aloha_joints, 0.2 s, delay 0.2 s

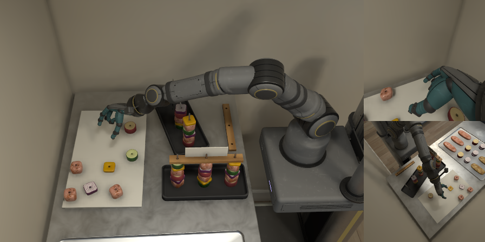R joints -17 39 -31 88 64 11 7, 682 -37 110, 48 42 -77, 64 -77 -2, 40, tips 13 3 104, 13 75 105, 5 36 62. Torso joints 532. Base. Camera 486 774 1055, -3 -66 -75, -100 3 1
[-0.301, 0.679, -0.534, 1.530, 1.119, 0.197, 0.127, 0.49, 0.013, 0.003, 0.104, 0.013, 0.075, 0.105, 0.005, 0.036, 0.062, 0.532, 0.000, 0.000, 0.000]

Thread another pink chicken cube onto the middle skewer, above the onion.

[-0.118, 0.982, -0.285, 1.110, 1.188, 0.246, -0.053, 0.49, 0.013, 0.003, 0.104, 0.013, 0.074, 0.105, 0.005, 0.036, 0.062, 0.533, 0.000, 0.000, 0.000]
